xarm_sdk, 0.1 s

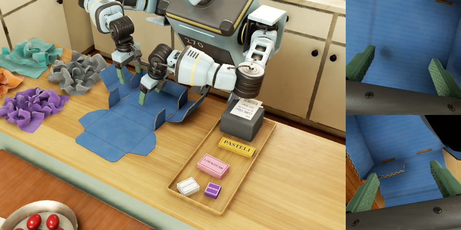R 473 -110 76, -3 7 -100, 100 -2 -3, 81. L 488 0 36, -1 -30 -95, -100 1 0, 86. Base. Camera 1413 816 987, -60 -46 -65, -60 80 -1
right.set_servo_cartesian([472.5, -110.1, 76.0, -178.2, -3.7, 89.0])
right.set_gripper_position(627)
left.set_servo_cartesian([488.1, 0.0, 35.6, 179.8, -17.6, -90.8])
left.set_gripper_position(663)
base.move(0.0, 0.0, 0.0)

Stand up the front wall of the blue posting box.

right.set_servo_cartesian([477.5, -111.2, 68.2, -179.6, -3.4, 89.1])
right.set_gripper_position(621)
left.set_servo_cartesian([485.3, 1.2, 80.6, 180.0, -17.5, -90.9])
base.move(-0.1, 0.0, 0.0)
